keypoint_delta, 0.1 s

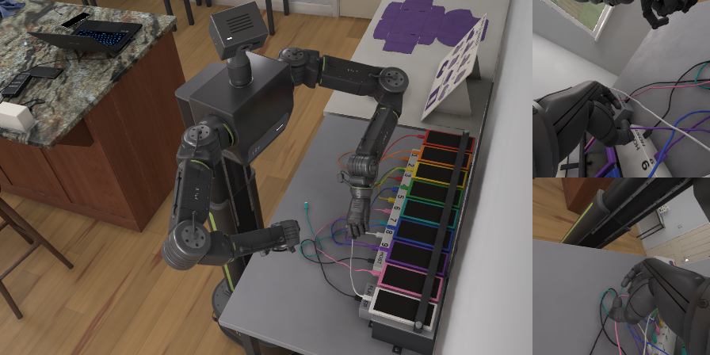R -67 1259 950, 22 97 5, -24 1 97, 12, tips 14 22 91, 14 57 92, 5 37 62, -8 34 56, -18 33 50. L 136 1229 950, 18 97 -13, 44 4 89, 13, tips 14 -22 90, 14 -58 92, 6 -37 63, -9 -34 56, -18 -33 50. Base. Camera 1370, -8 71 70, 99 11 0

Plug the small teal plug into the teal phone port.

R525522571497501525473501513t500500500i500500500m500500500l500500499 L514503590508499503504499495t500500500i500499499m500500499r500500500l501500500 B500500500
